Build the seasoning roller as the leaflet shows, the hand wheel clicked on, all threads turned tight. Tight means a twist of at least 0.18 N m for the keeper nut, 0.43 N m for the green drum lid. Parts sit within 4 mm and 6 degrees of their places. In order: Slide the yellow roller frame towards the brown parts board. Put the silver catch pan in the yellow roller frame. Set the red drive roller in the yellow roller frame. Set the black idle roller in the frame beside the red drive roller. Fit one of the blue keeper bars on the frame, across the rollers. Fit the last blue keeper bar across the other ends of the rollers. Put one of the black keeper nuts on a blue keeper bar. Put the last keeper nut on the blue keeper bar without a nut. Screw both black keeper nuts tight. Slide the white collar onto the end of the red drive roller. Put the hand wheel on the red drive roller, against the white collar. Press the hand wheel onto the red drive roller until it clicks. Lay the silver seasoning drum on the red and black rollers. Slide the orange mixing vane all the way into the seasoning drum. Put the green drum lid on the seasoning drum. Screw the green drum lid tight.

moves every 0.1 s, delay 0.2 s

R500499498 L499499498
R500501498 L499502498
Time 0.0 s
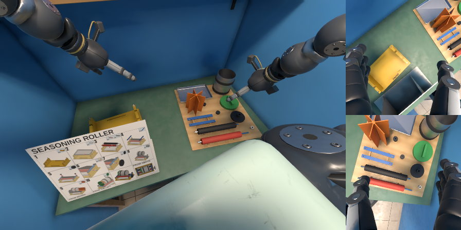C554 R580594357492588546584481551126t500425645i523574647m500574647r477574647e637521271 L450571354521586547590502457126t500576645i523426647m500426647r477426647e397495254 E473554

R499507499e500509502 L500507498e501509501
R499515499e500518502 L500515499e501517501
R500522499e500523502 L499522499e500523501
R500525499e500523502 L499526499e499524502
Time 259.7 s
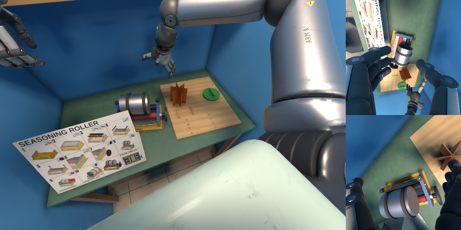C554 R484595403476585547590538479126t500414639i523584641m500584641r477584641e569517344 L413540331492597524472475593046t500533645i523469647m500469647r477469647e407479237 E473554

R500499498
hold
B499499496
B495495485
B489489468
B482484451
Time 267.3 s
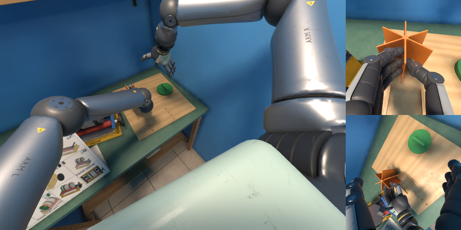C554 R484595403476585547590538479126t500414639i523584641m500584641r477584641e569517343 L441643392448547571581500559000t500511646i523493647m500493647r477493648e436561295 E473554

Lt500476486
Li500512494m500513494r500515493
hold
hold
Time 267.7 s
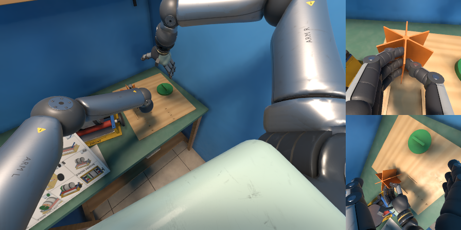C554 R484595403476585547590538479126t500414639i523584641m500584641r477584641e569517343 L441643392448547571581500559000t500509644i523494646m500494646r477494647e436561295 E473554

hold
hold
L500499498
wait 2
Rt500498498i500502498m500502498r500502498 L500483498e491497499
L499466498e483488499
Rt500498499r500502499 L495449497501500499500
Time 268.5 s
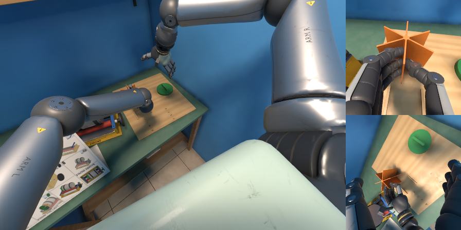C554 R484595403476585547590538479126t500414639i523584641m500584641r477584641e569517343 L441642392448547571581500559000t500509644i523494646m500494646r477494646e436561295 E473554

L492440493501500497500
L484438488502499492500
R499498497500501501500 L475441483503498487500
R494494493498508505500 L466447478503497484500
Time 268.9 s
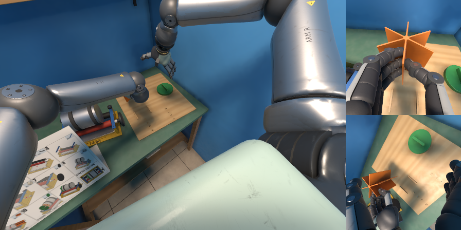C554 R484595402476585547590538479126t500412638i523586639m500586639r477586639e569517343 L439620390450549572581497559000t500509644i523494646m500494646r477494646e426551293 E473554

R489491488495517510500 L460452475503497483500
R482491482491527516500 L456457472503496482500
R476492476488535521500 L454462470503496481500
R471494472486540523500 L451466468502496480500
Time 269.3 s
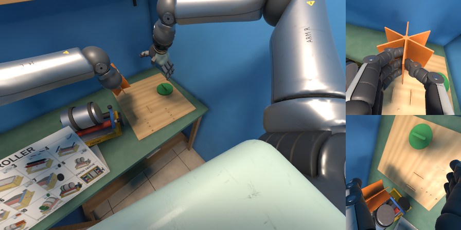C554 R481593399475584547580546461126t500412638i523586639m500586639r477586639e569517343 L424598381459556572575475561000t500509644i523494646m500494646r477494646e403537282 E473554

R468496470486540523500e475503504 L450471467501496481500
R466498468486541523500 L447474466501495481500
R465499467486540523500 L448478466501494480500
R464500467485541523500 L447482465500494480500
